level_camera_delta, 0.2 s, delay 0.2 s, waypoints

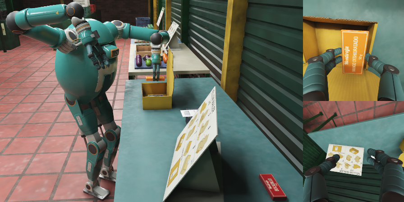R -210 276 1085, 42 88 -22, 15 17 97, 67, tips 0 -43 146, 12 41 147, -12 41 147. L 17 493 1618, -4 100 -5, -8 5 100, 51, tips 0 34 145, 12 -34 146, -12 -34 147. Base. Camera 1410, 0 37 93, 100 1 0

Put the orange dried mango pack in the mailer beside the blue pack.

R500500501500500500501t500500500i500500500m500501500 L504507402505504496485t500487497i500511498m500511498 B500500500
